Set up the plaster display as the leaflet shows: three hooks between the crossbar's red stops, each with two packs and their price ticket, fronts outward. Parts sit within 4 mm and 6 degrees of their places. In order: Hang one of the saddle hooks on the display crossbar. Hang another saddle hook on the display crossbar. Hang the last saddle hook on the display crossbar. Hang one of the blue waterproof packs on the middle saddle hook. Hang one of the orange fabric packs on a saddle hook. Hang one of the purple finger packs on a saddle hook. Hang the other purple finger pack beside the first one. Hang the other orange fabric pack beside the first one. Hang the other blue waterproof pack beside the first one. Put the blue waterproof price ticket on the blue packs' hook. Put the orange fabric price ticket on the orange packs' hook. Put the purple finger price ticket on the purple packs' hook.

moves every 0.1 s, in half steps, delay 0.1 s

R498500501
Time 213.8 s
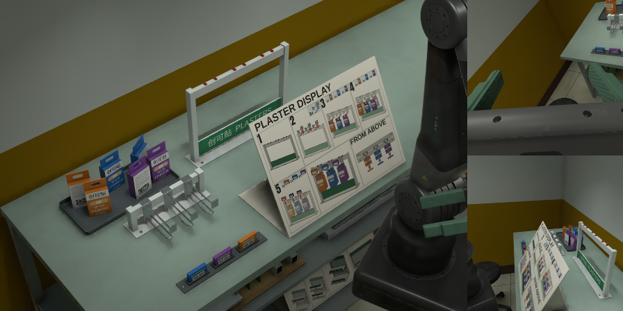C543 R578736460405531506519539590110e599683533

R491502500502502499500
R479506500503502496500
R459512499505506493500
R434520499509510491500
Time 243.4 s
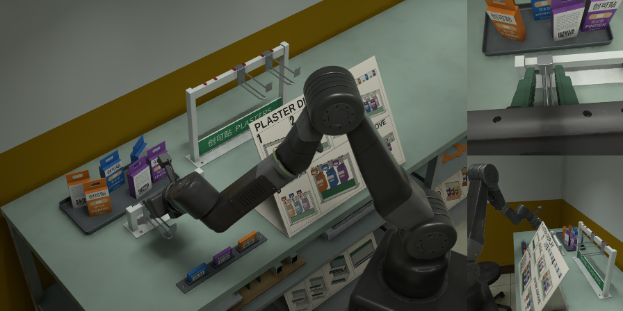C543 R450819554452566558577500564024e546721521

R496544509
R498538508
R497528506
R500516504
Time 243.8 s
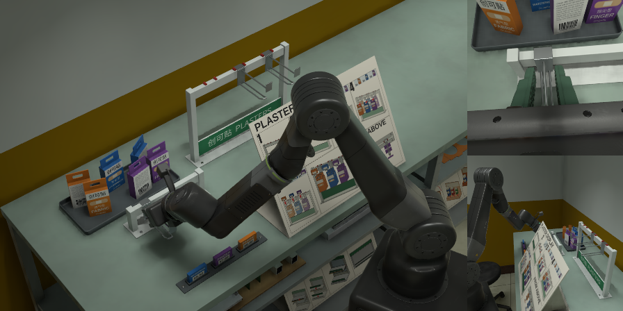C543 R448828555452566558577500564024e540725522

hold
hold
R503498501500500500476
hold
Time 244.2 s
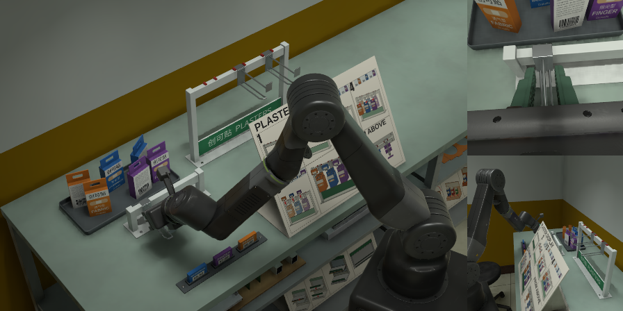C543 R448831556452566558577500564024e538726523

hold
hold
hold
hold
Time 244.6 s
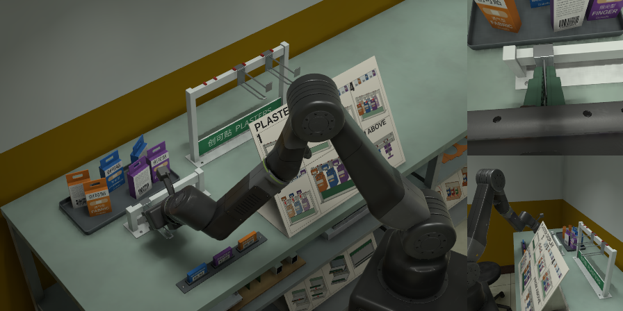C543 R448831556452566558577500564003e538726523

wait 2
R502490499497500499500
R502484499496500497500
R502478499
R503474501
R504472500
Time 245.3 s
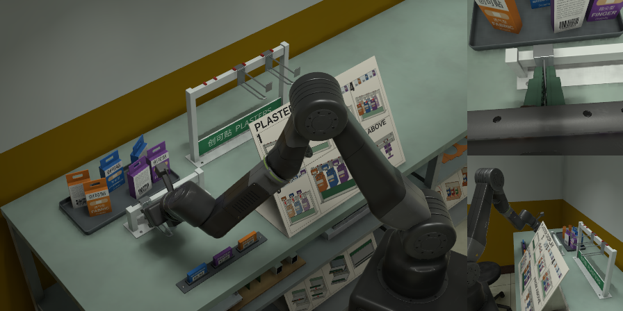C543 R448828556453568557577500564003e540725522

R506472499
R510466502
R516456509
R526440523
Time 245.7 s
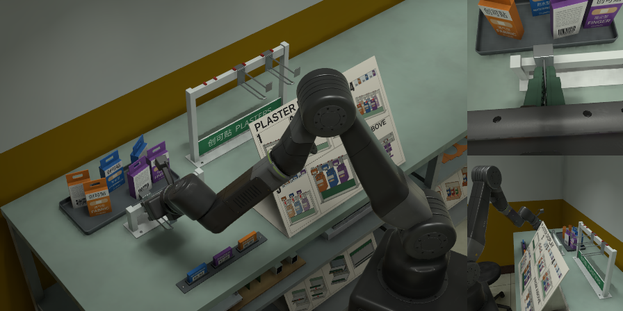C543 R449822556453568557577500564003e544722522

R534420534
R542404545
R547396554
R554400567
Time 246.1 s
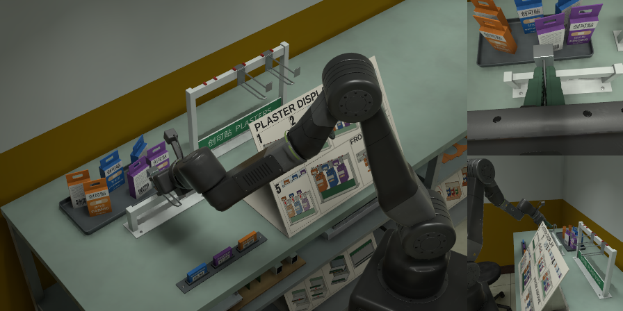C543 R455806563453568557577500564003e557714525

R559412577
R565428588
R566442594
R567454600
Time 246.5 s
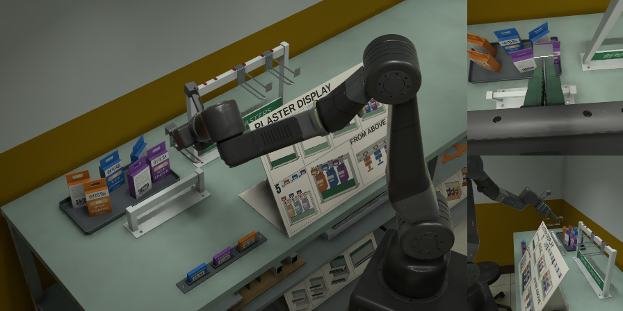C543 R467788579453568557577500564003e575708529

R567464605
R566472607
R562476603
R550484589
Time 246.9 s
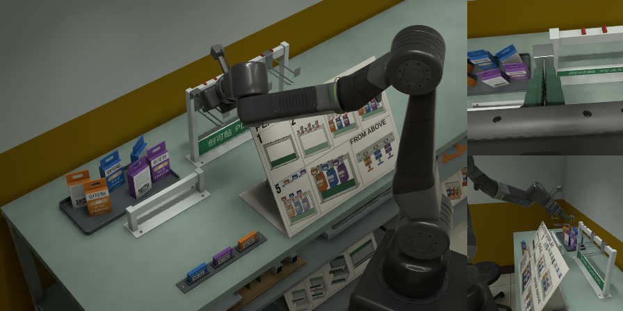C543 R483779604453568557577500564003e586705533

R536494572
R520504546
R510506524
R505504509
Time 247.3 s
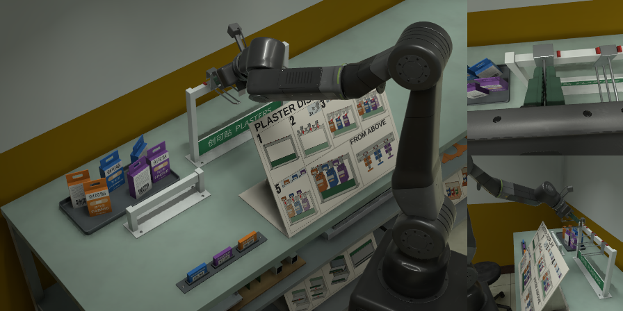C543 R489778617453568557577500564003e586706535

hold
hold
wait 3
R500500496
hold
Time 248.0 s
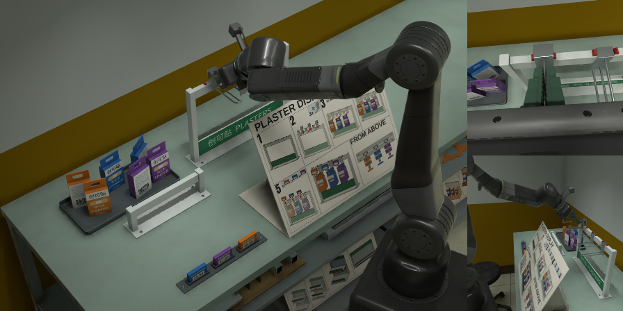C543 R490779618453568557577500564003e586706535

hold
hold
R497506504
R493514508
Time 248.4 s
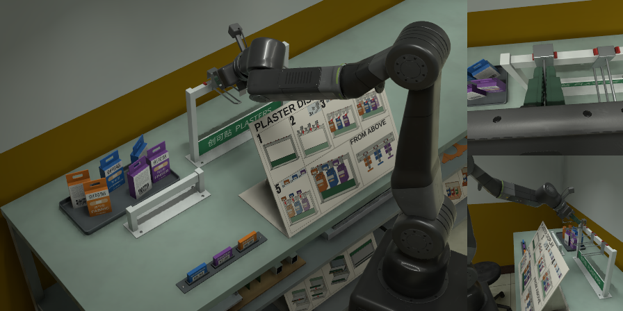C543 R489779618453568557577500564003e586706535

R490520510
R493520508500500500500
R497520504
R500518500
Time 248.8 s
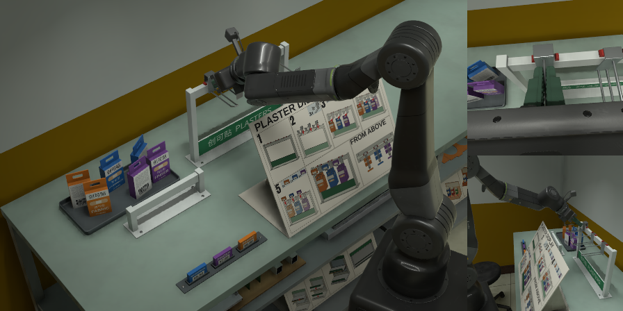C543 R487784620453568557577500564003e582707537

R502518499
R502518499
R502516499
R502512499
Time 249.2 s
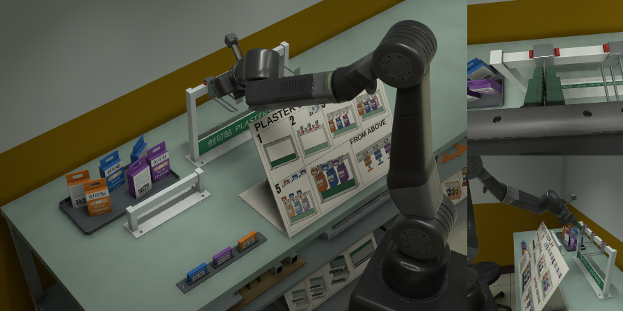C543 R487788620453568557577500564003e580707538

R503508496
hold
hold
hold
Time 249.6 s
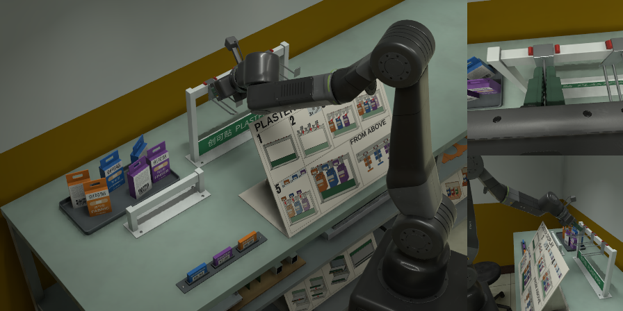C543 R487789620453568557577500563003e580707539

R502498499499500498521
hold
hold
hold
hold
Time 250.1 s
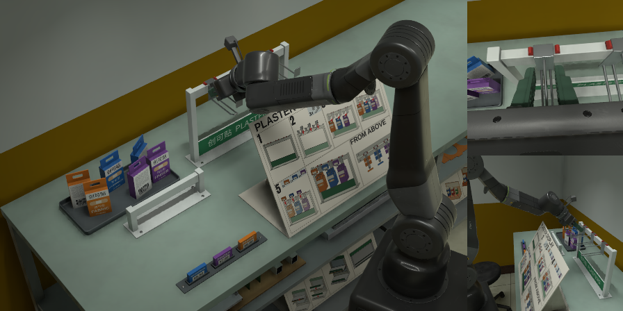C543 R487789620454568557577499563024e579707539

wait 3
R502494499
R502482499e500482500
R501466497e500464500
R502456499e500456500
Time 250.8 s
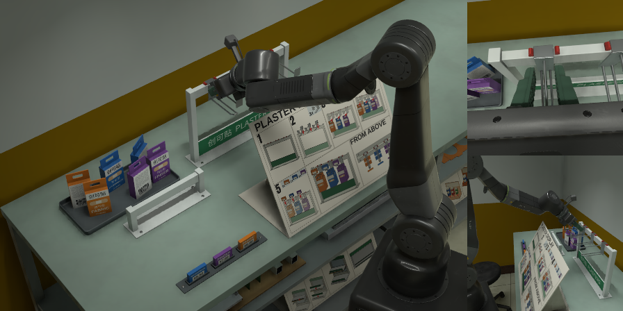C543 R487788620454568557577499564024e580706539

R502458499e500458500
R502466499e498464501
Re498480501
R502496499
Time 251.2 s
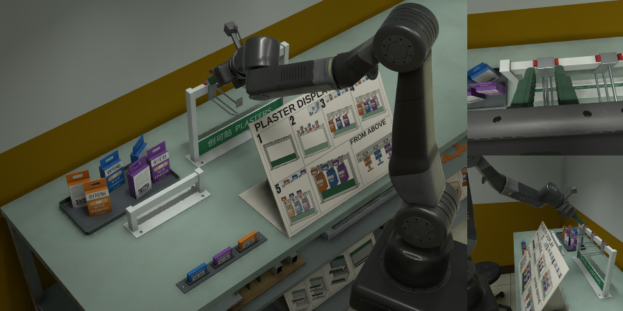C543 R487779620454568557577499563024e579697539

hold
hold
hold
R492496493499502503500
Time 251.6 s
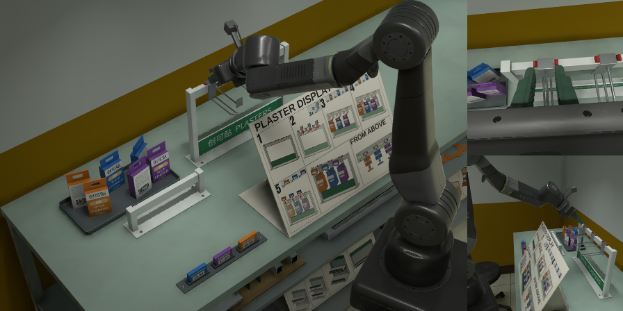C543 R487779620454568557577499563024e579697539

R479494486497508504540
R467496481493522508540
R460500476489540513540
R460506476484556517540
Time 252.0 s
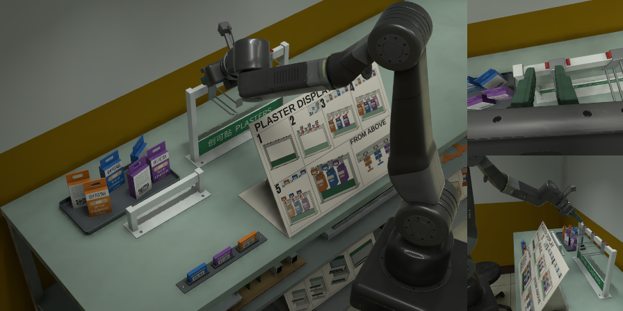C543 R482778617458568559584505554024e577697539

R464510479480566522540
R468512483478570523500
R470514482478572523500
R469518480480572522500
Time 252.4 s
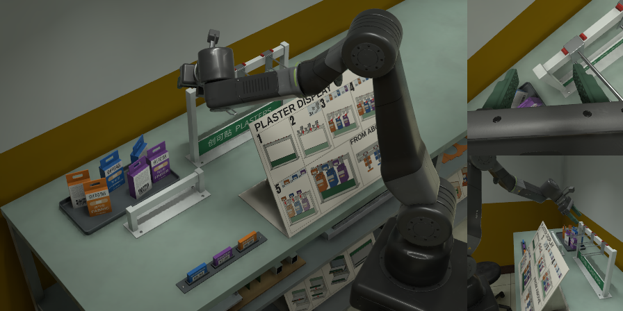C543 R473781612481574565596526499069e561703539

R469520480480572522500
R472522481479572525500
R472524481479572525500
R473524483478572523500
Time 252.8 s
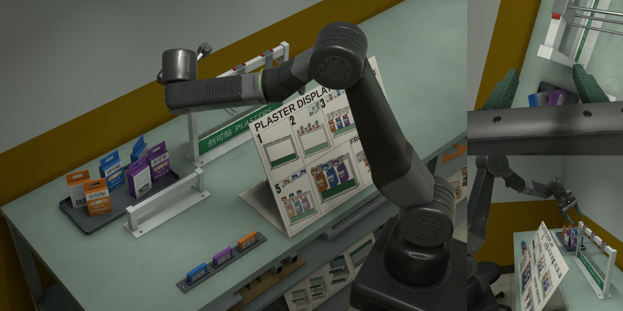C543 R467785609499581559579537452069e550708540

R471526484478570523500
R470528482480570522500
R470528482480572522500
R468528483478572523500
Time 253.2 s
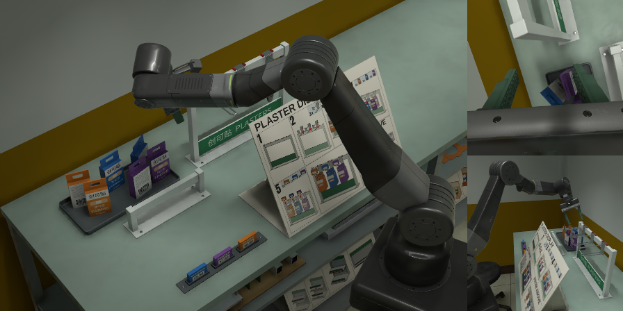C543 R459792604513591540529535411069e534720544

R467528486479570525500
R466530484479570525500
R466530482478572523500
R465530485478572523500
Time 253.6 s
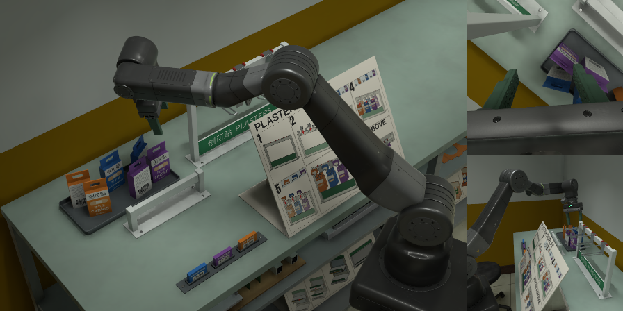C543 R453798601513597520480523405069e528727548

R463532486478568523500
R460534485484558520500
R458534486488544516500
R466528491491526509500
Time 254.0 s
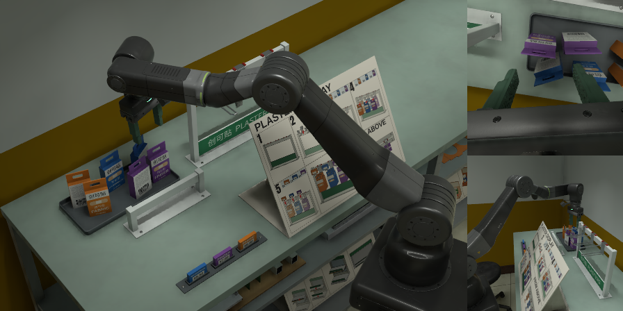C543 R444806598503600503437504423069e524733552

R479518495496510505500
R492508498499502503500
hold
hold
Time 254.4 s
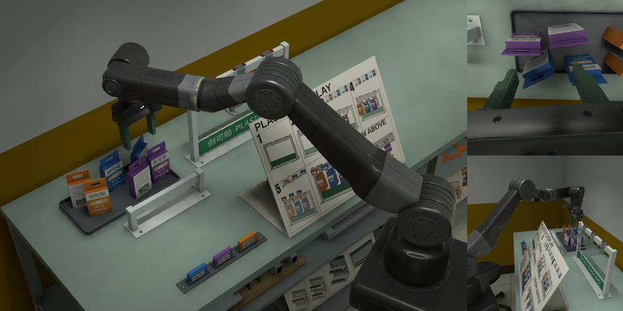C543 R440809597500600500431500428069e520737553

R503498501500500500500
hold
B503503500
R502498499 B512512500
B523523500
B531530499
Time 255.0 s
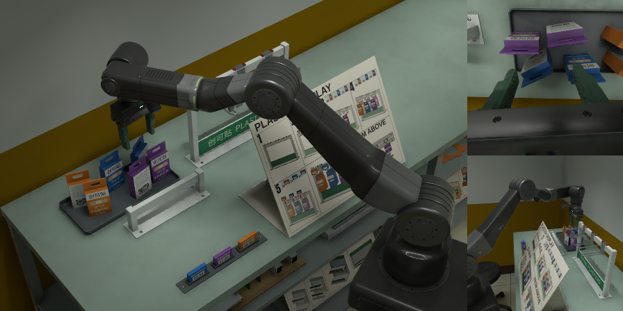C543 R436809596500600500431500428069e514738552

B531530499
B524523500
B512511500
hold
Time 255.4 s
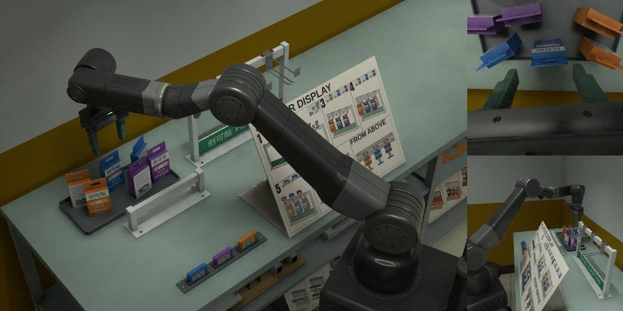C543 R420810592501600500430500428069e501737548

hold
hold
hold
hold
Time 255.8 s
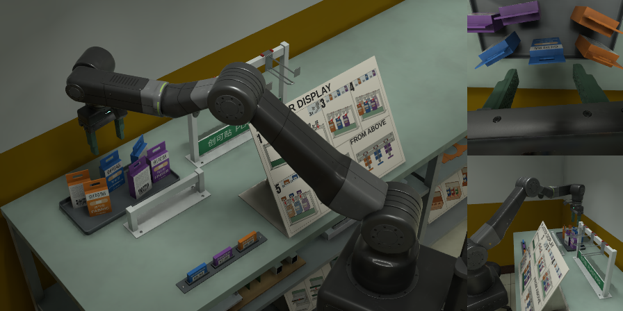C543 R420809592500600500430500428069e501737548

hold
R502506499
R502518499
R503532496
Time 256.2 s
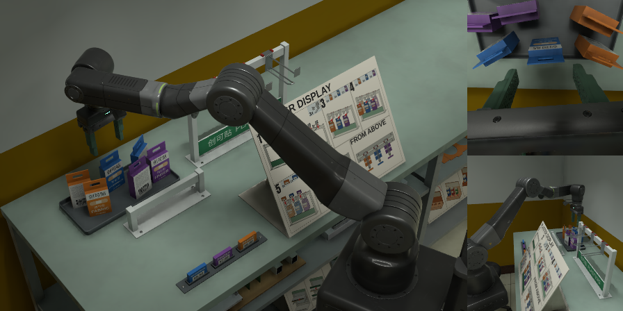C543 R420810592500600500430500428069e500737548

R503538496
R504540498
R502538499
R502530499
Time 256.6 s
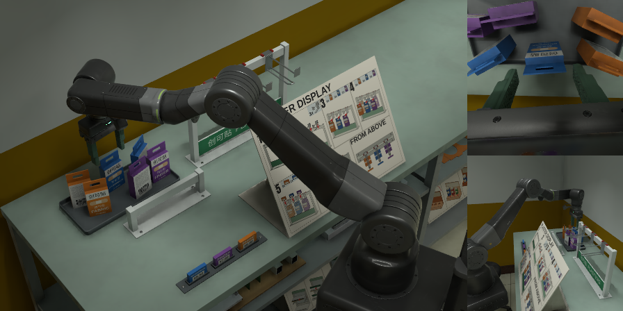C543 R420818591500600500430500428069e499739548

R502522499
R503510501
R503502501
hold
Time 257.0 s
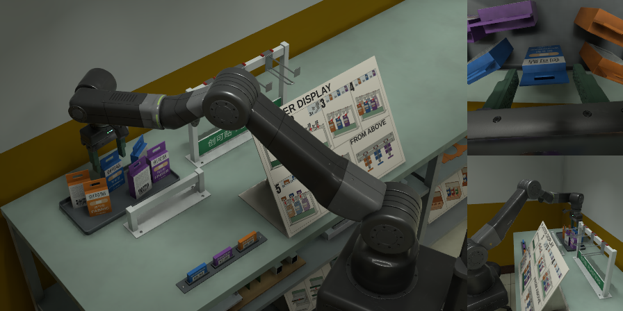C543 R420823591500600500430500428069e498740549

R502498499500502500478
hold
hold
hold
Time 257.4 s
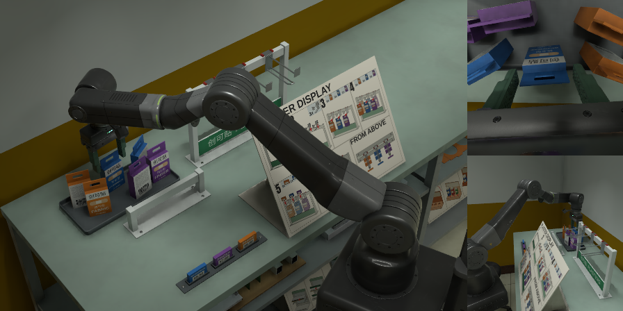C543 R420823591500600500430500429069e498740549

hold
hold
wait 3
R503500501501500502504
hold
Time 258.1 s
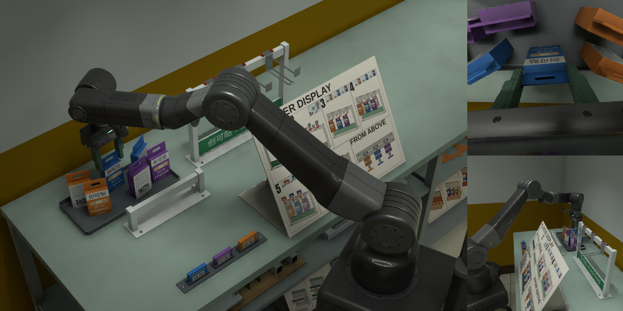C543 R420823591500600500430500429054e498740549

hold
hold
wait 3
R502486499
R502472499
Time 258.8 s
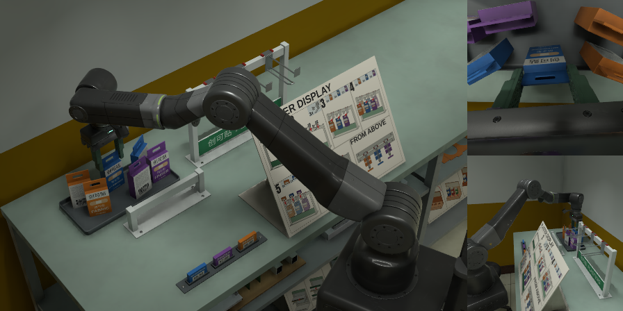C543 R420823592500600500430500429054e499740549

R506450499501500502500
R512432498501500506500
R523408497502500508500
R533396494503500510500
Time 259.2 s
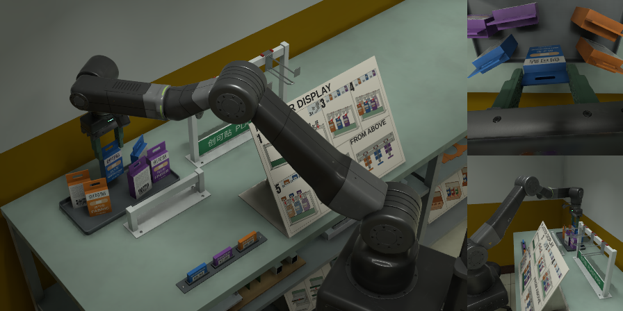C543 R421811591497600501430499429054e502735548

R545400492502500508500
R560414489501500506500
R578434485498500501500
R595450483495500498500
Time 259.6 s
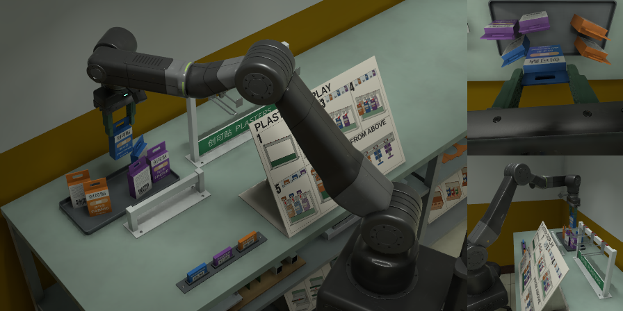C543 R432792589491600502430496429054e515720544

R613472483493500495500
R627490480493500490500
R635504480492500489500
R636512482492500489500
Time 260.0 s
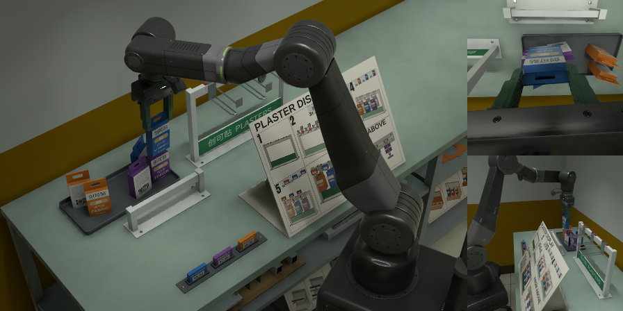C543 R457787585495600497430495429054e534707540

R637518493492500489500
R633520504493502490500
R629520522496504493500
R626518537500506496500
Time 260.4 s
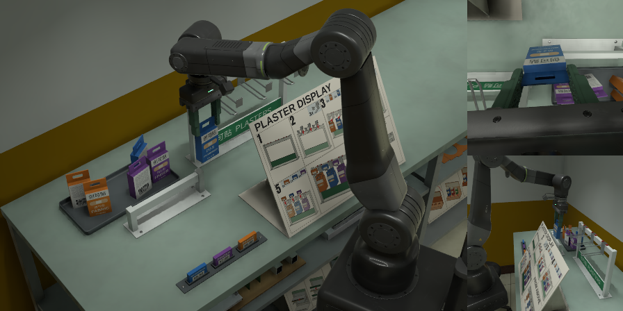C543 R485791585502600492429496430054e551699537

R617518558504508498500
R607518572507508501500
R598518581507508501500
R587518583509508500500
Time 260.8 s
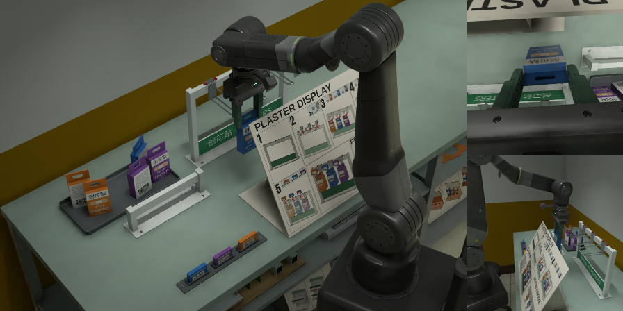C543 R509795598501600494425497434054e562697537

R566520576509508500500
R546518564507504501500
R523512547
R505506531504500500500
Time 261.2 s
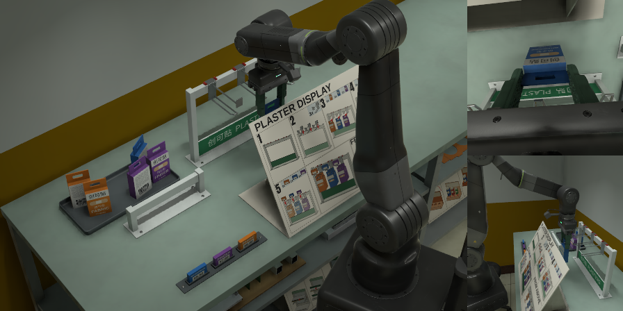C543 R522799613500600499422499437054e564697542

R499502514
hold
hold
R495498507
R486500516
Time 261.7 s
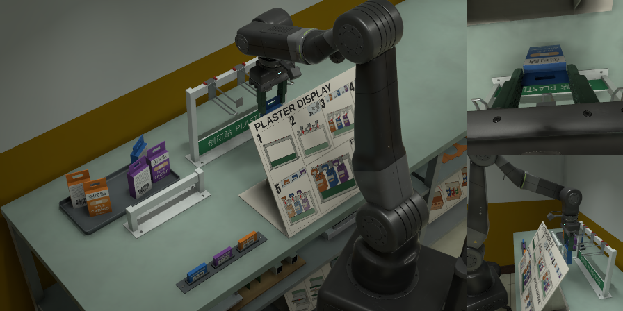C543 R522799616500600500422501437054e563698544

R483500523
R481500524
R481502524501500502500
R482506521
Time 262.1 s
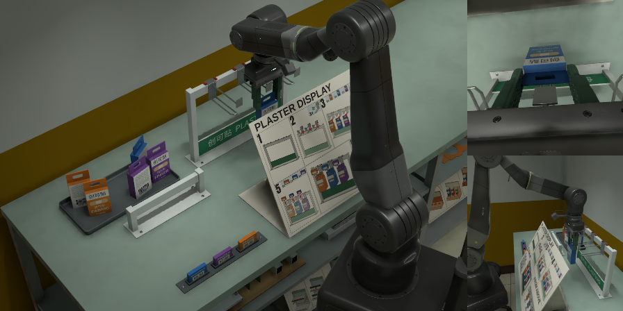C543 R519799620500600500422500437054e559699548

R477504526
R472502533
R470498537
R471498536
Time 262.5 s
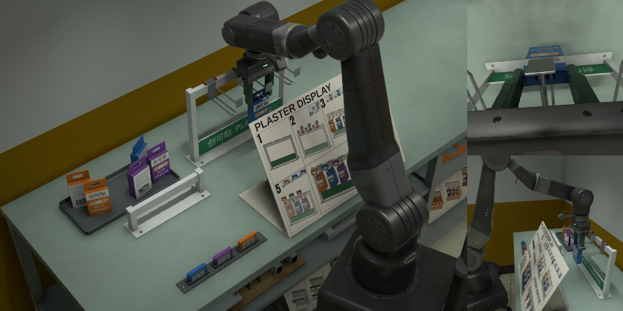C543 R513800627500600500422500437054e555702554

R479500525
R488504516
hold
R500500500
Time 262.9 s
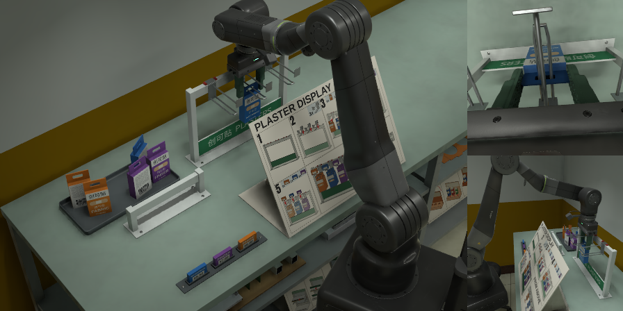C543 R508801633500600500422500437054e551705559

hold
hold
R501498497500500500515
hold
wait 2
